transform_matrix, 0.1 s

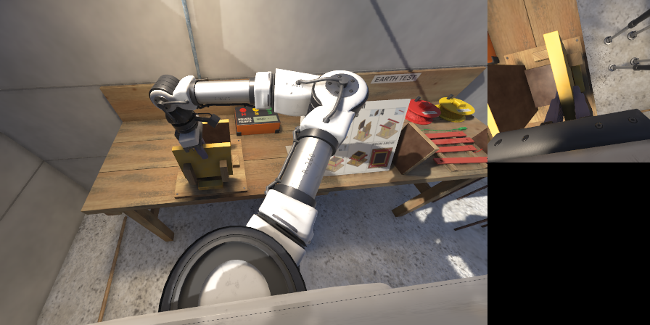R 639 79 196, 0 -21 -98, -100 1 0, 18. Base. Camera 244 -8 648, 60 -7 -80, -11 -99 0
matrix: -0.010 -1.000 -0.004 0.639 -0.978 0.011 -0.207 0.079 0.207 0.002 -0.978 0.196; gripper: 0.018
base: 0.000 0.000 0.000

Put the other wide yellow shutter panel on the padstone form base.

matrix: -0.012 -1.000 -0.003 0.639 -0.979 0.012 -0.206 0.079 0.206 0.000 -0.979 0.198; gripper: 0.000
